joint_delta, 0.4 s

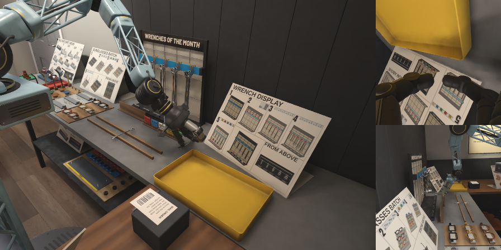R joints -9 68 -50 127 -5 -31 -66, 522 -465 938, 27 -69 -67, 47 70 -54, 14, tips 0 -20 157, 30 128 154, 0 17 160, -30 126 155. Torso joints 653. Camera -171 -827 1437, 75 46 -48, 53 -84 3

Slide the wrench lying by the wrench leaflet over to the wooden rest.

R485514494539519476501501t500500500i500503497m500500500r500500501
